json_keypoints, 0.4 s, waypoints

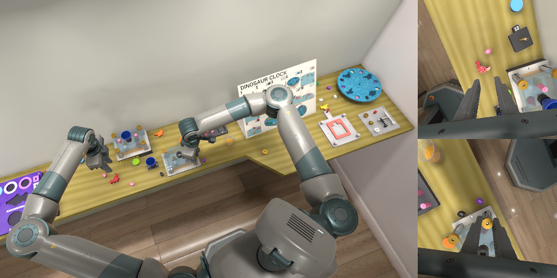R 550 36 933, 0 0 -100, -78 62 0, 23. L 640 393 988, 0 0 -100, 97 -24 0, 31. Base. Camera 61 143 2041, 44 -16 -88, -40 -92 -3
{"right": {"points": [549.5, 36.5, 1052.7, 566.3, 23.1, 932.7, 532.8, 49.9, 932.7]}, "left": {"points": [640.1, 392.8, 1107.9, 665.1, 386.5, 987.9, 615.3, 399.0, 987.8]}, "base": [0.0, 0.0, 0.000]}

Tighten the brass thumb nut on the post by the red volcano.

{"right": {"points": [550.1, 36.9, 1052.7, 550.2, 26.5, 932.7, 549.8, 46.9, 932.7]}, "left": {"points": [640.4, 392.9, 1107.8, 665.3, 386.6, 987.8, 615.5, 399.1, 987.8]}}
